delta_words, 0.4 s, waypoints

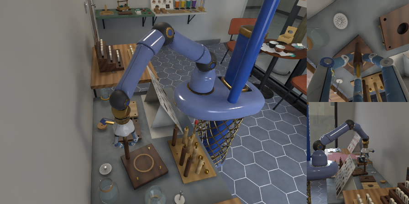R -115 656 492, 1 100 0, 67 -1 74, 27, tips 0 -22 146, 18 10 146, -18 10 146. Base. Camera 815, 1 64 77, 100 -2 0

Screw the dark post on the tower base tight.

R up 2 cw 5 close 22t500503500i497498500m504497499
